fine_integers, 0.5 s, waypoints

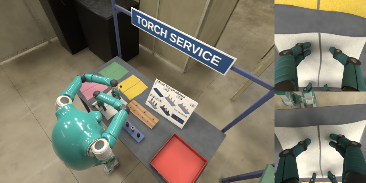R 280 183 874, 0 0 -100, 1 100 0, 50, tips 0 -34 145, 12 33 146, -12 32 146. L 463 179 867, -1 -1 -100, -1 -100 1, 50, tips 0 34 146, 12 -33 146, -12 -33 146. Base. Camera 6 -566 2166, 41 41 -82, 70 -71 0
28040,18256,87366,188,31411,33,4968,0,-3431,14492,1152,3250,14626,-1152,3243,14617,46270,17867,86741,31345,-202,-86,4996,0,3404,14564,1152,-3306,14623,-1151,-3300,14633,0,0,0

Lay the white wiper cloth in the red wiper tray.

28078,18296,86817,189,31407,44,4981,0,-3456,14495,1151,3220,14624,-1152,3212,14614,46273,17878,86333,31325,-201,-105,5001,0,3413,14593,1151,-3282,14670,-1152,-3282,14670,-23,1,-1
